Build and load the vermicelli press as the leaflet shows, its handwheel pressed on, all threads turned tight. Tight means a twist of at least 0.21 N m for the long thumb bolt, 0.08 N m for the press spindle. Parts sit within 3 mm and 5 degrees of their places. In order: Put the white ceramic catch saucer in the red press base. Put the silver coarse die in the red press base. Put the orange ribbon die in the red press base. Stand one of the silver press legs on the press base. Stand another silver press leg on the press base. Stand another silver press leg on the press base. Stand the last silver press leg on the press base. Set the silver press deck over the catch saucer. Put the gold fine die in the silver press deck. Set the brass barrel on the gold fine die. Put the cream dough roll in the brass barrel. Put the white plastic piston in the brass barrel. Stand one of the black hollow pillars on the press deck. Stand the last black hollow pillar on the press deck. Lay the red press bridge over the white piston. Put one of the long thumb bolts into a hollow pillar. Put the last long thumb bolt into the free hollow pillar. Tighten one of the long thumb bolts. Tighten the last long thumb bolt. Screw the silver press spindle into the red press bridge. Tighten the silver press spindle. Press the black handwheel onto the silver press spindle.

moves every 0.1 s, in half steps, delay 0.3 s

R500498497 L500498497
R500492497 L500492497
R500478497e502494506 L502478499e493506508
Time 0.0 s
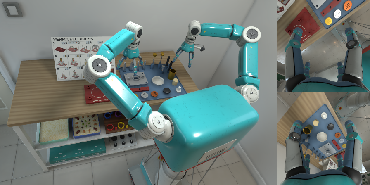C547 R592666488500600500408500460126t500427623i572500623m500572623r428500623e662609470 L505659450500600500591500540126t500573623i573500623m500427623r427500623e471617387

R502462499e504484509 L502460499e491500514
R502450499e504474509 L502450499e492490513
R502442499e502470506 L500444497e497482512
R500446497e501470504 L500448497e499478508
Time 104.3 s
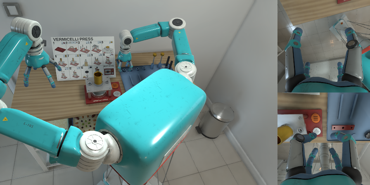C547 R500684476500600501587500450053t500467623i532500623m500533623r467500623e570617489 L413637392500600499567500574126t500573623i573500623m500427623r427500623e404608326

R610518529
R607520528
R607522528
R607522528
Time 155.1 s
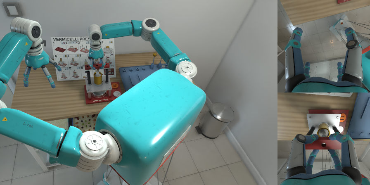C547 R457675464500600501587500451043t500472622i528500623m500528622r472500622e529616476 L413637392500600499567501574126t500573623i573500623m500427623r427500623e404609326

hold
hold
hold
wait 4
R503494498
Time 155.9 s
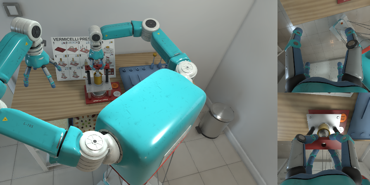C547 R457676464500600501587501451043t500472622i528500623m500528622r472500622e529617476 L413637392500600499567500574126t500573623i573500623m500427623r427500623e404609326

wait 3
R500504497
R502512496499500498500
R504516495
R503512498
R503508498
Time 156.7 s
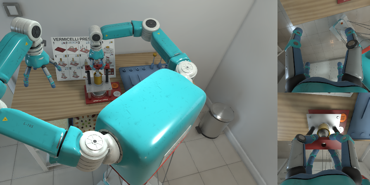C547 R458677464499600501587501451043t500472622i528500623m500528622r472500622e529617477 L413637392500600499567500574126t500573623i573500623m500427623r427500623e404609326

R503506498
hold
hold
hold
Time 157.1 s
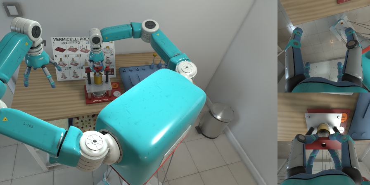C547 R458680464500600500587500451043t500472622i528500623m500528622r472500622e529619477 L413637392500600499567500574126t500573623i573500623m500427623r427500623e404609326

R502498499t500508497i488500496m500488496r512500496
Rt500499500i499500500m500499500r501500500
R502498499t500499500i501500500m500501500r499500500
Rt500498500i502500500m500502500r498500500
Rt500497500i503500500m500503500r497500500
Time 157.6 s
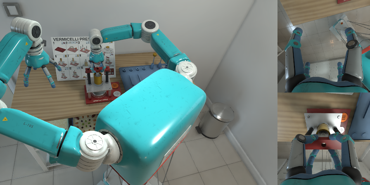C547 R458681464500600500587500451043t500472622i528500623m500528622r472500622e529619477 L413637392500600499567500574126t500573623i573500623m500427623r427500623e404609326

R502494499t500492500i508500500m500508500r492500500
R503474500500498500500t500491500i509500500m500509500r491500500
R509450506500494500500t500494500i507500500m500506500r494500500
R538446529500480500500t500498500i503500500e539468516
R568458552500468500500t500504500i495500500m500496500r504500500
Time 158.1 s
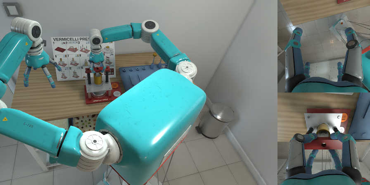C547 R458681464500600500587500451053t500467623i533500623m500533623r467500623e529619477 L413637392500600499567500574126t500573623i573500623m500427623r427500623e404609326

R587472568500462500500t500511500i489500500m500489500r511500500
R591486570500460500500t500504500i493500499m500493499r507500499
R592494572500460500500t500501500i498500500m500498500r501500500
R589498571500462500500t500501500i499500500m500499500r501500500
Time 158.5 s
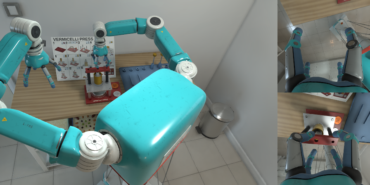C547 R465672470500600500593500463063t500462623i538500623m500538623r462500623e537613480 L413637392500600499567500574126t500573623i573500623m500427623r427500623e404608326

R589500571500462500500t500509498i489500497m500489497r510500497
R591504570500460500500t500502500i497500500m500498500r502500500
R591508570500460500500t500501500i498500500m500499500r501500500
R589508571500460500500t500506499i491500498m500491498r508500498
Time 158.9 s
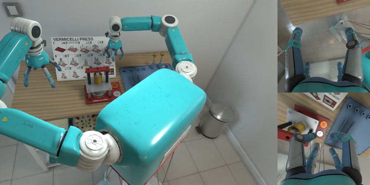C547 R484670485500600500600500491051t500467623i532500623m500532623r468500623e557614487 L413637392500600499567500574126t500573623i573500623m500427623r427500623e404608326

R589508571502460499500t500501501i501500501m500500501r500500501e574502496
R588510569502460499500t500504499i494500498m500494498r506500499e569500492
R588514569500460500500t500498501i505500502m500505502r496500502e563506491
R588516569500460500500e555504490
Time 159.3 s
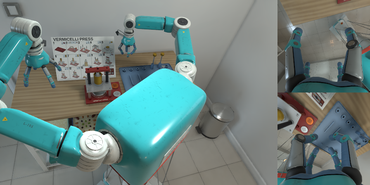C547 R504672501500600500598500520041t500472622i525500622m500526622r473500622e575616488 L413637392500600499567500574126t500573623i573500623m500427623r427500623e404608326

R589518571502460499500t500498501e547506490
R588518569502462499500
R587522568500462500500
R587526568500460500500
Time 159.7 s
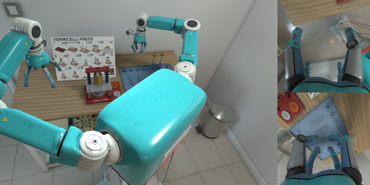C547 R523676516500600501588500548039t500474623i525500623m500526623r474500622e589616486 L413637392500600499567500574126t500573623i573500623m500427623r427500623e404609326

R587532568502460499500
R582536564502460499500
R563540548502466499500
R542540534501474502500
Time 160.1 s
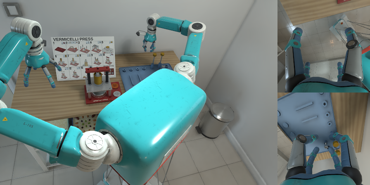C547 R541681531500600501571500570041t500473623i527500623m500527623r473500623e597618485 L413637392500600499567500574126t500573623i573500623m500427623r427500623e404608326

R522530516501484502500
R508518504
R500508497
hold
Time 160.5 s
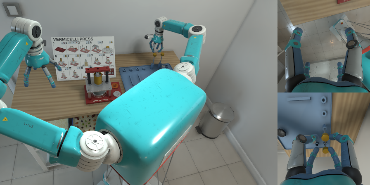C547 R555690542499600501552499585041t500473623i527500623m500528623r473500623e599623485 L413637392500600499567500574126t500573623i573500623m500427623r427500623e404608326

hold
hold
hold
R500516500
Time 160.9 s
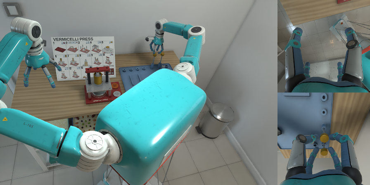C547 R556693543499600502550499587041t500473623i527500623m500528623r473500623e599624485 L413637392500600499567500574126t500573623i573500623m500427623r427500623e404608326

R498534501499500498500t500504500i495500500m500496500r504500500
R498538501m500495500
R500528500t500505500i494500500m500495500r505500500
R502514499t500505500i494500500m500495500r505500500
Rt500505500i494500500m500495500r505500500
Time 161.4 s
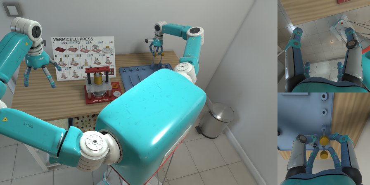C547 R555698543500600501550499587038t500475623i525500623m500526623r474500623e598625486 L414637392500600499567500574126t500573623i573500623m500427623r427500623e404608326

Rt500505500i494500500m500495500r505500500
Rt500505500i494500500m500494500r505500500
Rt500501500i498500499m500498499r501500500
Rt500504498i492500496m500492496r507500497
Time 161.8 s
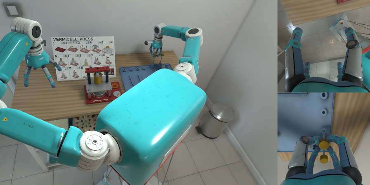C547 R555701543500600501550499587027t500481623i519500624m500520623r479500623e597627486 L413637392500600499567500574126t500573623i573500623m500427623r427500623e404608326

R502494499t500508496i486500493m500486493r513500494
R502478499t500511494i482500490m500483491r517500491
R500454500i483500491
R498426497500498500500m500484492
R491406491498492501500
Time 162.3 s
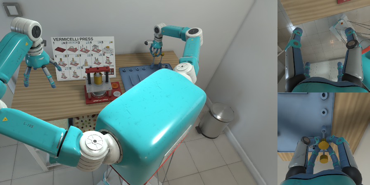C547 R555701543500600501550499587023t500482623i517500623m500519623r481500623e597627486 L413637392500600499567501574126t500573623i573500623m500427623r427500623e404608326

R470408475500480500500e501460492
R447420457500468500500e495468496
R430430445500462500500e489474498
R425438441500462500500e482484503
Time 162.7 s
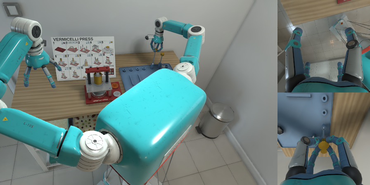C547 R555690543500600501548499588022t500483622i517500623m500518623r481500623e598622485 L413637392500600499567501574126t500573623i573500623m500427623r427500623e404608326

R421444439500464500500e476488505
R421450439500464500500e468484506
R421452439499462498500
R420452437499462498500
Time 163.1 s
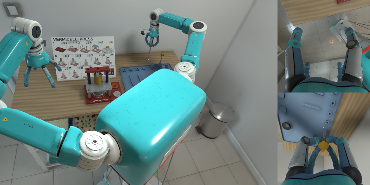C547 R541672532500600501523499597022t500483622i517500623m500518623r481500623e596616484 L413637392500600499567501574126t500573623i573500623m500427623r427500623e404609326

R420454437498464501500
R420456435498464501500
R420456435500464500500
R418458436500462500500
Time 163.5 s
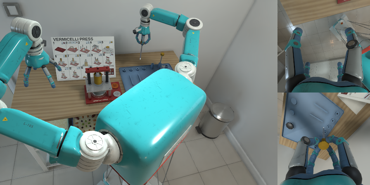C547 R523662519501600501496499600022t500483622i517500623m500518623r481500623e588613486 L413637392500600499567501574126t500573623i573500623m500427623r427500623e404609326

R417460437500462500500
R418462436500464500500
R418462436500464500500e420480489
R417462434500464500500
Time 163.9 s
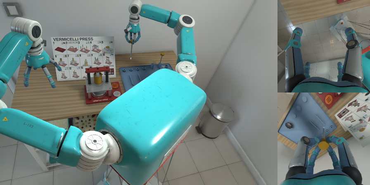C547 R505653505500600501469499595022t500483622i517500623m500518623r481500623e575611487 L413637392500600499567501574126t500573623i573500623m500427623r427500623e404608326

R417464434501464502500
R418466436501464502500
R418468436500462500500
R417470434500462500500
